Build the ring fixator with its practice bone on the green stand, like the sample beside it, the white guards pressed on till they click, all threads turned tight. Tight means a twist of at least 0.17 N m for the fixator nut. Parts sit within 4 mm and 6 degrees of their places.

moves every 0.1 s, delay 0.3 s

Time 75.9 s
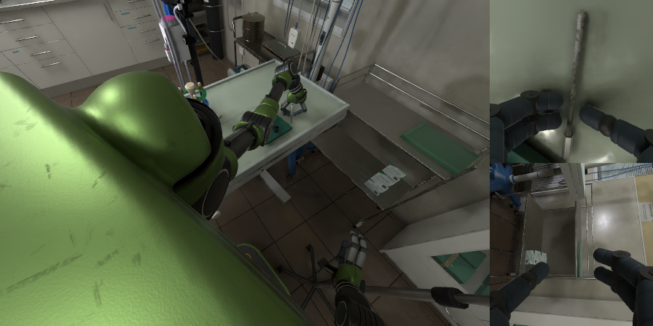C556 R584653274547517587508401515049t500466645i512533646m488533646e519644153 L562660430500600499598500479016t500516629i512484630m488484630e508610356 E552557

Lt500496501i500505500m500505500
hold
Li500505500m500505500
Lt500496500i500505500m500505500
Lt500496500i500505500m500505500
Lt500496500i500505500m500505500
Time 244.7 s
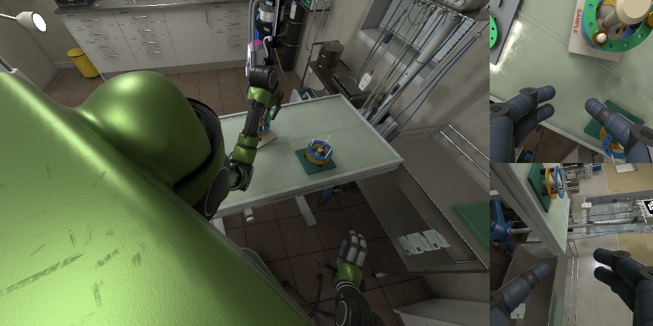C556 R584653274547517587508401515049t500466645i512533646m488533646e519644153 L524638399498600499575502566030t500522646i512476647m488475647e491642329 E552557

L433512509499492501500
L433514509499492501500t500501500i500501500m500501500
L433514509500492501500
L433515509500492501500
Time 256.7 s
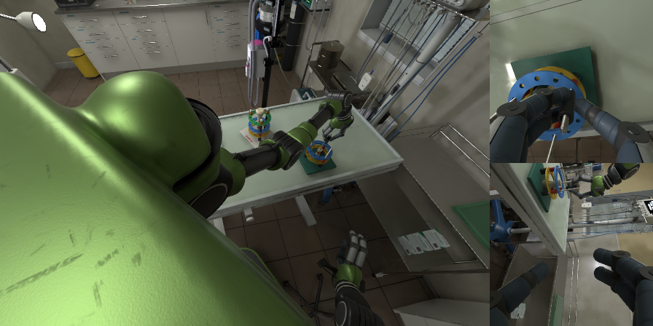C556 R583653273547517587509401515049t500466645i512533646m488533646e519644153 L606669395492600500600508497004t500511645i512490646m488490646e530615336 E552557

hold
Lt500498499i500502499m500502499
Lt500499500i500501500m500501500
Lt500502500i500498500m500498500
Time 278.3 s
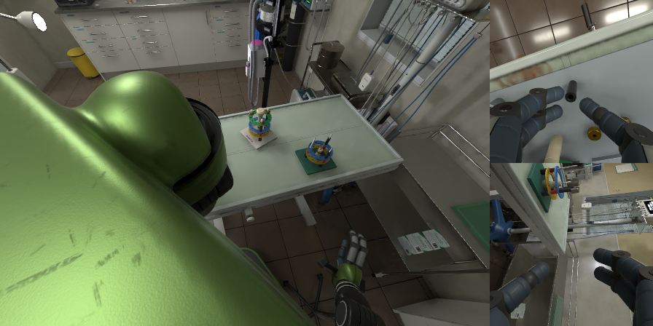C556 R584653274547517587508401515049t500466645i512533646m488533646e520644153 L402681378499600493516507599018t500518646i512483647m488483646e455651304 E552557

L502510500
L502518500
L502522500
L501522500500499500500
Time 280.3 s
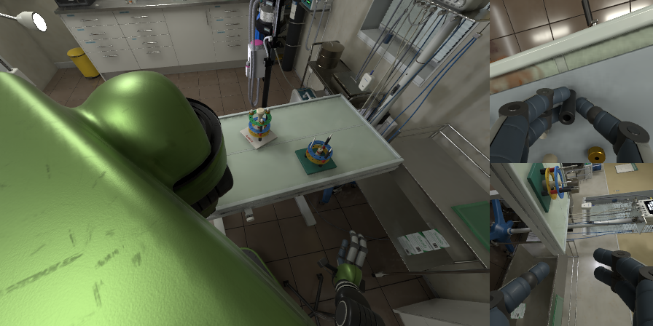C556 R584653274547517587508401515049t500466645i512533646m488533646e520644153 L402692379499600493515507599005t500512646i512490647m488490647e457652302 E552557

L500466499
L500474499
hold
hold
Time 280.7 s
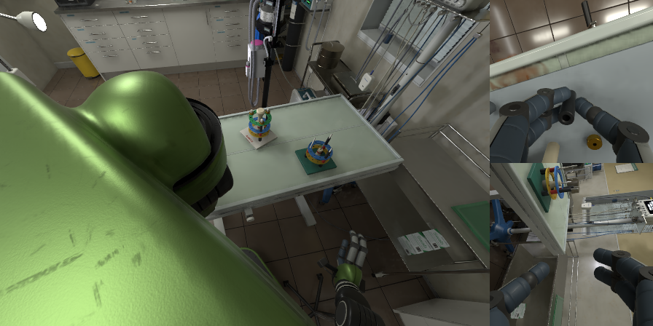C556 R584653274547517587508401515049t500466645i512533646m488533646e520644153 L402683379499600493515507599004t500511645i512491647m488490646e455652303 E552557

hold
hold
L511490500500503500500
L523481501500506500500
L540475502500509500500
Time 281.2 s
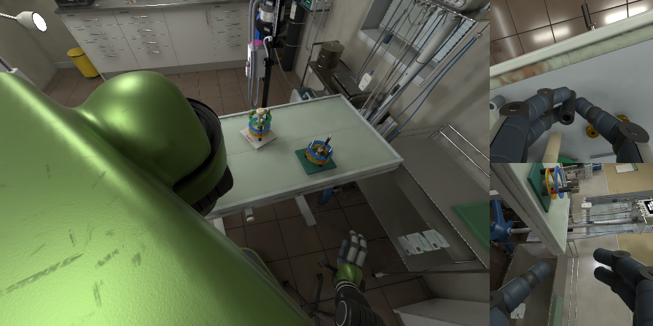C556 R584653274547517587508401515049t500466645i512533646m488533646e520644153 L402680379499600493515507599004t500511645i512491647m488490646e455651304 E552557

L552475503500510500500
L560477504500511500500
L564480504500511500500
L564482504500512500500
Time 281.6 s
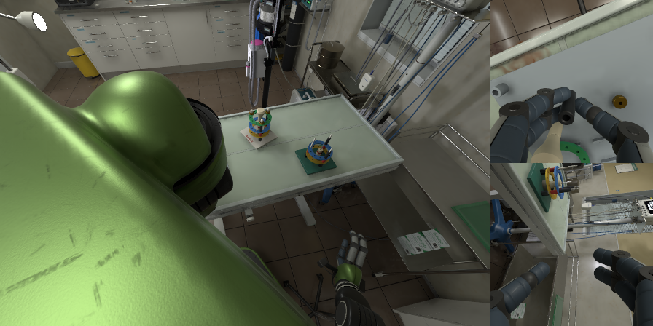C556 R584653274547517587508401515049t500466645i512533646m488533646e520644153 L411674379498600493522507597004t500511645i512491647m488490646e457652304 E552557

L565484503499512499500
L565485504499512499500
L565486504500511499500
L565486504500511499500
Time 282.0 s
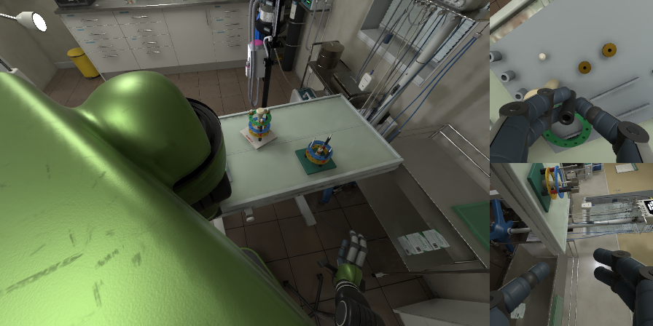C556 R584653274547517587508401515049t500466645i512533646m488533646e520644153 L436666381496600494537507593004t500511645i512491647m488490646e464654302 E552557

L565487503500511499500
L565487503500512500500
L565488504500512500500
L565489504500512499500
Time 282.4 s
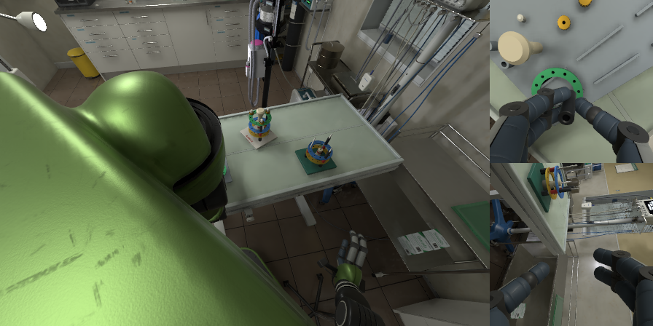C556 R584653274547517587508401515049t500466645i512533646m488533646e520644153 L459662382496600494550508587004t500511645i512491647m488490646e469654302 E552557

L565489504500511499500
L565490504500511499500
L566490504500511499500
L565490504500512499500
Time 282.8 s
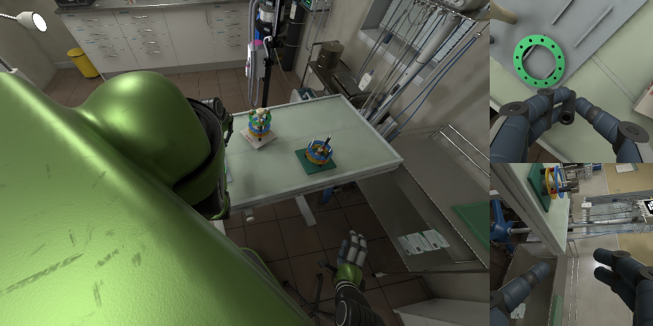C556 R584653274547517587508401515049t500466645i512533646m488533646e520644153 L482658384495600494562508578004t500511645i512491647m488490646e474653305 E552557

L566490503500512499500
L565491503500512500500
L565491504500511500500
L565491504500511500500
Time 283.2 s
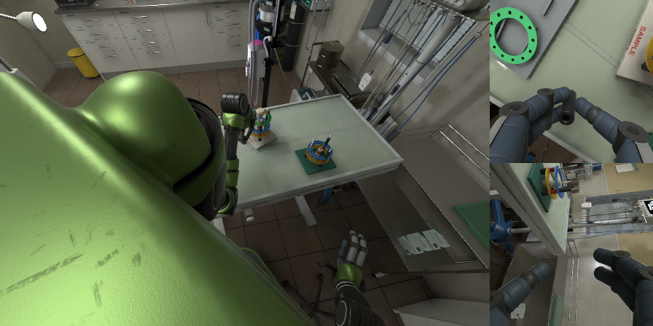C556 R584653274547517587508401515049t500466645i512533646m488533646e520644153 L502655385494600495571508570004t500511645i512491647m488490646e479652309 E552557

L565492504500512499500
L566492503500512499500
L565493503500512499500
L565493503500511499500
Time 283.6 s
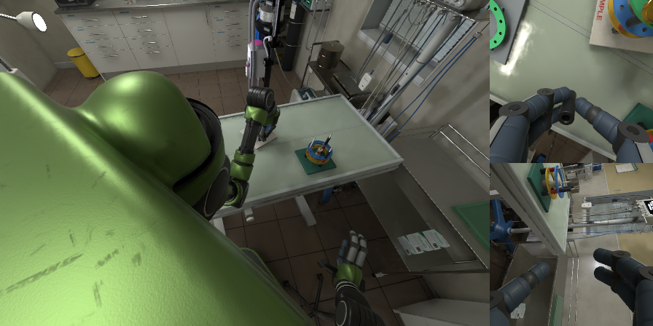C556 R584653274547517587508401515049t500466645i512533646m488533646e520644153 L529652387492600495581509558004t500511645i512491647m488490646e490648317 E552557

L565494503500511499500
L566494504500512499500
L565494504500512499500
L563495504501511499500
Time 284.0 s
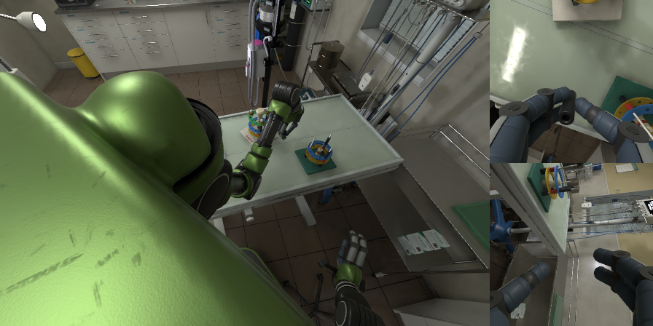C556 R584653274547517587508401515049t500466645i512533646m488533646e519644153 L552650388492600496588509546004t500511645i512491647m488490646e501642323 E552557

L559496503501510499500
L549497502501509500500
L537498501500507499500
L521499501
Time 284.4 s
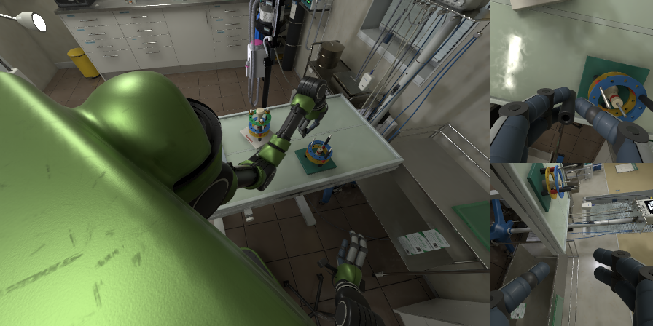C556 R584653274547517587509401515049t500466645i512533646m488533646e519644153 L574648389492600497594509533004t500511645i512491647m488490646e513634328 E552557

L508499500
hold
hold
hold
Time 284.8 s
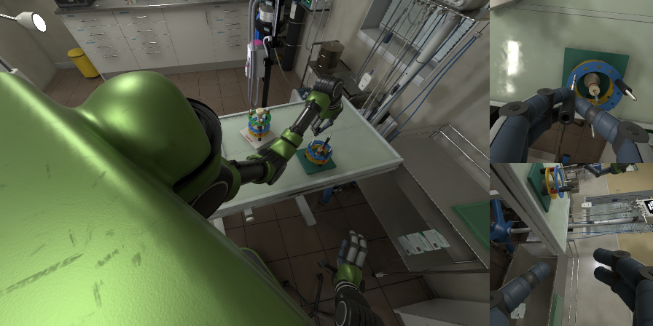C556 R583653273547517587509401515049t500466645i512533646m488533646e519644153 L584648390492600497596509527004t500511645i512491647m488490646e519629330 E552557

hold
hold
hold
L498499500
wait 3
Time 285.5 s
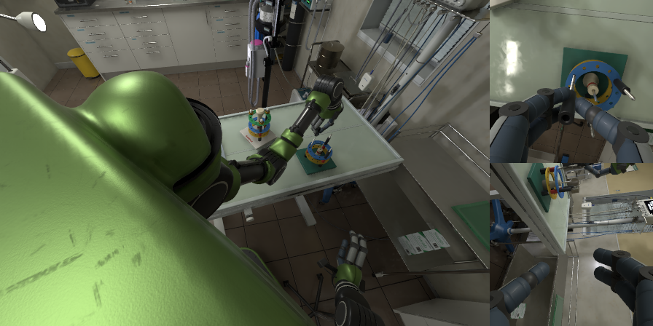C556 R583653273547517587509401515049t500466645i512533646m488533646e519644153 L584648390492600497596508527004t500511645i512491647m488490646e519629330 E552557

L499504498501500501500
L499509498
L499512498
L499514499
L499518499
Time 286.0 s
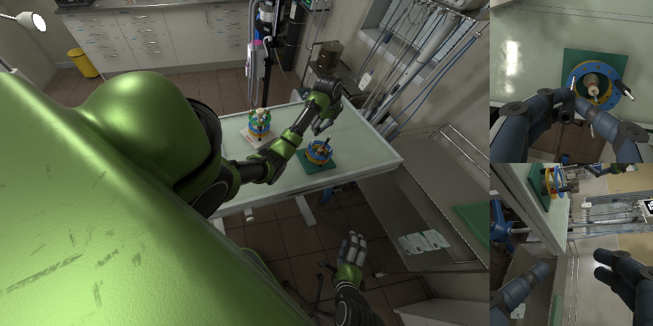C556 R583653273547517587508401515049t500466645i512533646m488533646e519644153 L584649390492600498596509528004t500511645i512491647m488490646e519630329 E552557

L499525499
L499534499
L500541499
L499539499
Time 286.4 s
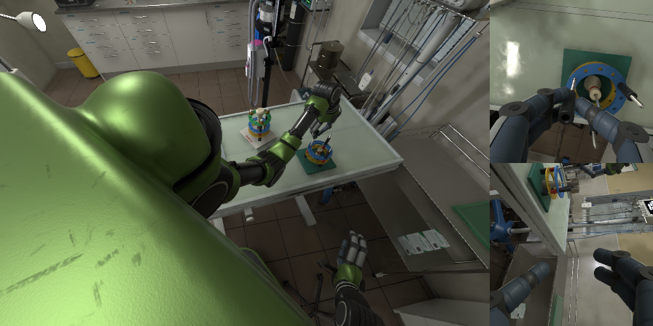C556 R583653274547517587508401515049t500466645i512533646m488533646e519644153 L584654390491600498596509528004t500511645i512491647m488490646e518631328 E552557

L500530499
L499517499
hold
hold
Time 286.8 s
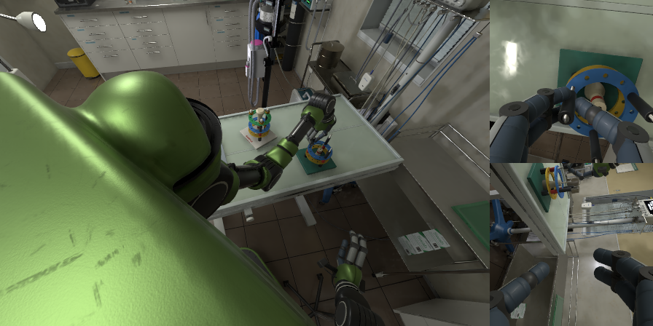C556 R583653273547517587509401515049t500466645i512533646m488533646e519644153 L584668390491600498596509528004t500511645i512491647m488490646e515635325 E552557

hold
Lt500496499i500504499
Lt500499500i500501500m500501500
Lt500501500i500499500m500499500
Lt500502500i500498500m500498500
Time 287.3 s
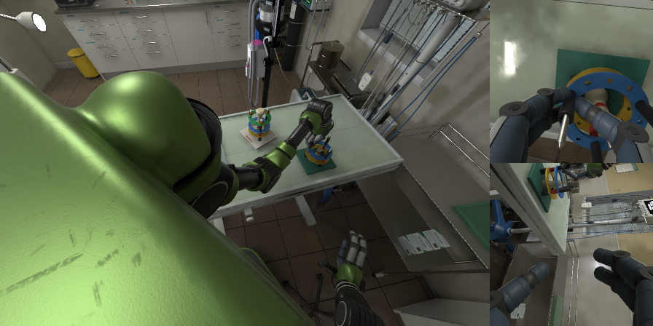C556 R583653274547517587508401515049t500466645i512533646m488533646e519644153 L584671390491600498596509527004t500511645i512491647m488490646e514635325 E552557

Lt500503500i500497500m500496500
Lt500504500i500496500m500495500
Lt500505499i500494499m500495500
Lt500503500
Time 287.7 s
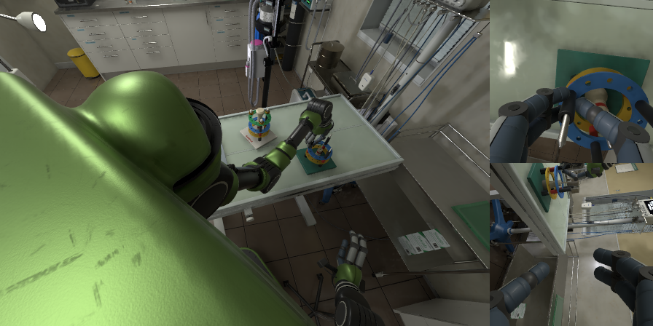C556 R583653274547517587508401515049t500466645i512533646m488533646e519644153 L584671390491600498596509528007t500513646i512489647m488489647e514635325 E552557

Lt500502500
Li500499500
hold
hold
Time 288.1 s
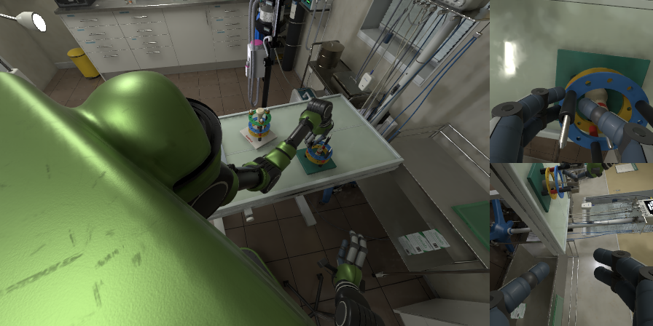C556 R583653274547517587508401515049t500466645i512533646m488533646e519644153 L584671390491600498596509528017t500517645i512484647m488484646e514635325 E552557

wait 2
L500497499
L499485499
L499470499
L499452500
L498443499t500504500i500496500m500496500
L492441498t500513500i500488500m500488500
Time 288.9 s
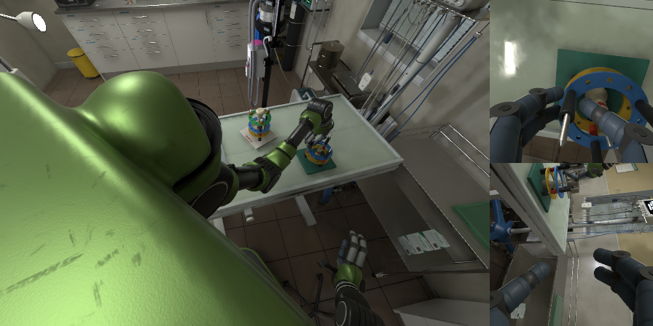C556 R583653273547517587508401515049t500466645i512533646m488533646e519644153 L584669390491600498596509527018t500518646i512483647m488483646e515635325 E552557

L482448496t500520500i500480500m500480500
L464468493500499499500t500526500i500474500m500474500
L448488490t500527500i500472500m500472500
L438505487t500528500i500471500m500471500
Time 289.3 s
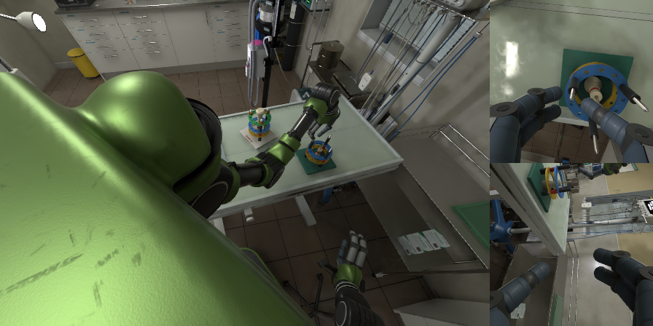C556 R583653274547517587508401515049t500466645i512533646m488533646e519644153 L583650390492600499596508528031t500525646i512477647m488477647e517631329 E552557

L436512487500500499500t500528500i500474500m500471500
L436516487t500520500i500480500m500481500
L437517487t500514499i500485499m500486499
L437518487500499500500i500492499
